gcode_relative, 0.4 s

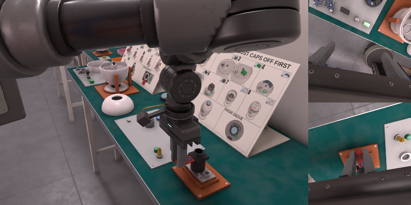R 412 -344 899, 1 0 -100, 21 98 0, 17. L 529 482 1053, 0 0 -100, 0 -100 0, 110. Camera 47 -710 1315, 56 70 -45, 78 -63 -2

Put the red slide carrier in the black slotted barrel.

T1 G91 G1 X18.0 Y-3.3 Z-0.3 A0.0 B0.0 C0.0 S0.4
